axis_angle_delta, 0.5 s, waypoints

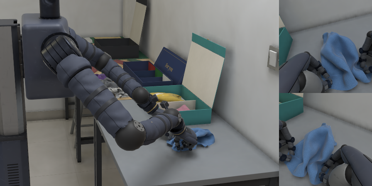R 542 -78 813, -9 40 -91, 99 13 -4, 0, tips 17 39 123, 17 54 123, 7 45 63, -10 41 57, -22 42 51. L 535 27 812, 6 -42 -91, -99 -15 0, 0, tips 18 -40 123, 17 -54 123, 7 -45 63, -10 -42 57, -22 -41 51. Base. Camera -38 -1567 1556, 25 92 -31, 97 -25 2

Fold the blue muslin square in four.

right position: 0.1 -0.1 -0.4; rotation: -0.36 0.90 -0.24 0.4; thumb: 0.0 0.8 -0.3; index: 0.1 -0.8 -0.3; middle: 0.0 0.0 -0.1; ring: -0.1 0.2 -0.1; little: 0.0 0.0 0.0
left position: 0.2 0.1 -0.3; rotation: 0.78 0.53 0.33 0.4; thumb: -0.1 -0.9 -0.3; index: 0.1 0.8 -0.3; middle: 0.0 0.0 -0.1; ring: 0.0 -0.2 -0.2; little: 0.1 0.1 0.0
base: 0.0 0.0 0.0
